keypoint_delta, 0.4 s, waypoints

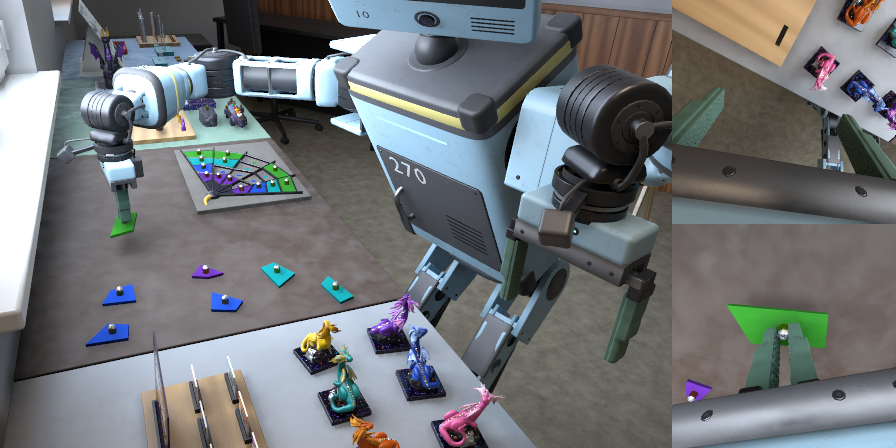R -407 517 1009, 0 100 -1, -48 0 87, 11. L 235 338 461, 0 100 0, -60 0 80, 110. Base. Camera 1388, 1 46 89, 100 -3 0

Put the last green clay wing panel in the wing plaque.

R543495592485501502515500500 L500500500 B500500500
